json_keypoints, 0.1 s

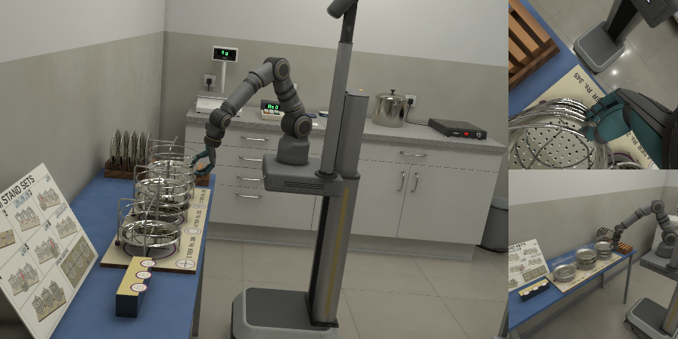R 449 228 947, 78 0 -63, -63 -3 -78, 16, tips 12 25 104, 18 53 106, 3 53 105. Base. Camera 329 2054 1511, -5 -96 -29, -99 3 10
{"arm": {"points": [355.6, 227.7, 1022.5, 460.0, 228.6, 960.8, 437.5, 227.5, 933.0], "thumb": [12.5, 24.8, 104.4], "index": [17.6, 52.8, 105.5], "middle": [2.9, 53.4, 105.4]}, "base": [0.0, 0.0, 0.000]}

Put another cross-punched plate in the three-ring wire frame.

{"arm": {"points": [324.1, 227.4, 1036.7, 428.2, 227.6, 974.6, 406.4, 226.9, 947.7], "thumb": [12.4, 25.7, 104.4], "index": [18.0, 53.2, 105.6], "middle": [2.9, 53.4, 105.6]}, "base": [0.0, -0.1, 0.000]}
